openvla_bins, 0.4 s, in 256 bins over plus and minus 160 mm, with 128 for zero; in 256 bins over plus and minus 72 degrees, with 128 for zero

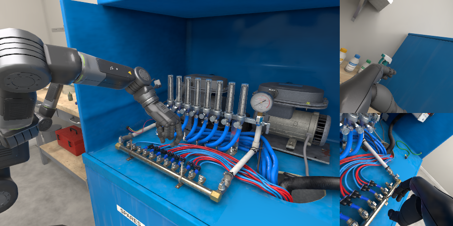R -5 93 661, 0 94 35, 90 16 -41, 25, tips 15 27 125, 23 67 125, 7 66 125, -10 40 66, -22 39 59. L -423 -226 1129, 84 32 -44, -55 53 -65, 96, tips 15 12 123, 21 -106 124, 4 -106 125, -13 -107 122, -28 -104 102. Camera 1315, 0 -94 -34

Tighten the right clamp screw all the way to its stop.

155 163 116 128 177 146 66 128 128 128 128 128 128 128 128 128 128 128 128 128 128 128 128 128 128 128 128 128 255 128 128 128 128 128 128 128 128 128 128 128 128 128 128 128
